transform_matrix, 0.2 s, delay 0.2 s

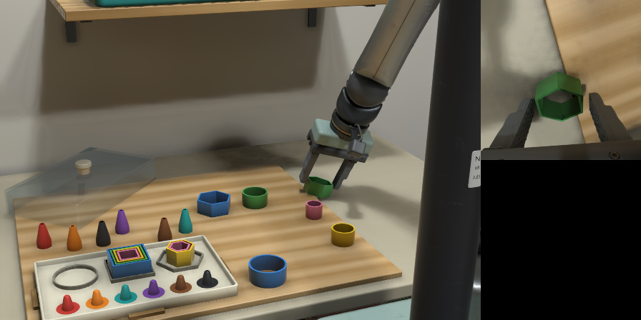R 599 -63 37, 37 20 -91, 16 95 27, 59. Base. Camera -519 507 537, 88 -32 -35, -34 -94 0
matrix: -0.915 0.157 0.371 0.599 0.242 0.950 0.195 -0.063 -0.322 0.268 -0.908 0.037; gripper: 0.059
base: 0.000 0.000 0.000

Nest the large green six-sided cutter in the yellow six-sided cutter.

matrix: -0.915 0.157 0.372 0.600 0.243 0.950 0.195 -0.062 -0.322 0.269 -0.908 0.031
